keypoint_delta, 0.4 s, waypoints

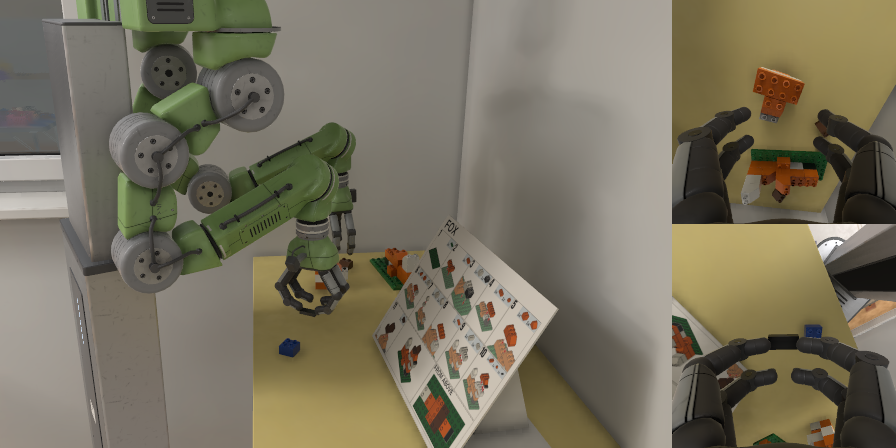R -39 539 1064, 0 100 0, -92 0 39, 25, tips 19 -21 131, 18 21 131, -18 15 129, -18 -15 129. L 8 547 1430, 3 100 1, -29 0 96, 74, tips 18 45 146, 18 -45 147, -18 -45 147, -18 45 147. Base. Camera 654, 0 33 94, 100 -1 0

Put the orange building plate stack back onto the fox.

R500500500486500506513500494t500504498i500494497m500501501r500499501 L478509479519500506468499489i500500500m500500500r500500500 B500500500
